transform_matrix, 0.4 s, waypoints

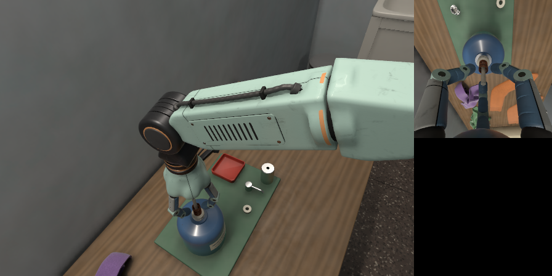R 560 -94 186, 1 0 -100, -54 84 0, 32, tips 0 -24 146, 21 12 147, -21 12 147. Camera 397 159 706, 26 -63 -73, -96 -26 -12
matrix: -0.843 -0.537 0.005 0.560 -0.537 0.844 0.001 -0.094 -0.005 -0.002 -1.000 0.186; gripper: 0.032; thumb: 0.000 -0.024 0.146; index: 0.021 0.012 0.147; middle: -0.021 0.012 0.147

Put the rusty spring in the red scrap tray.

matrix: -0.843 -0.537 0.007 0.560 -0.537 0.843 0.001 -0.094 -0.006 -0.003 -1.000 0.165; index: 0.021 0.012 0.146; middle: -0.020 0.012 0.147
